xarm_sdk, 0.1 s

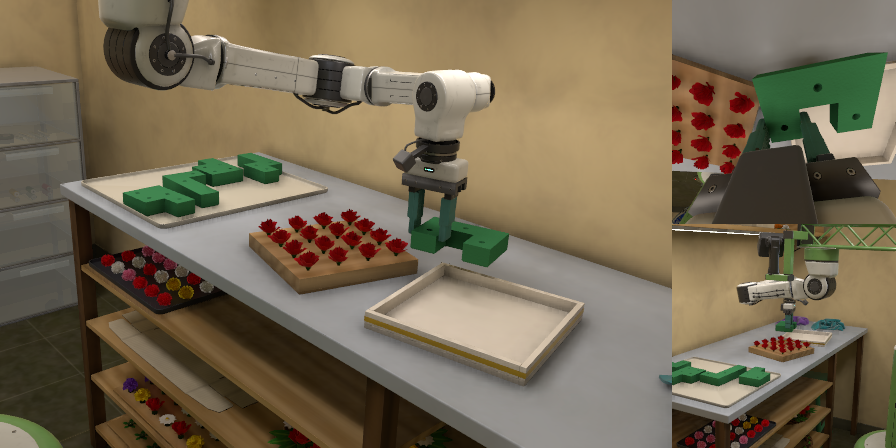R 640 -355 103, 0 0 -100, 26 -97 0, 44. Base. Camera -220 -1026 484, 65 68 -33, 73 -68 4
arm.set_servo_cartesian([639.8, -355.3, 102.9, -179.9, -0.2, 14.9])
arm.set_gripper_position(401)
base.move(0.0, 0.0, 0.0)

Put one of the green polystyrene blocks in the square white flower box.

arm.set_servo_cartesian([621.7, -385.7, 87.5, -180.2, 0.2, 11.9])
arm.set_gripper_position(371)
base.move(0.1, -0.1, 0.0)
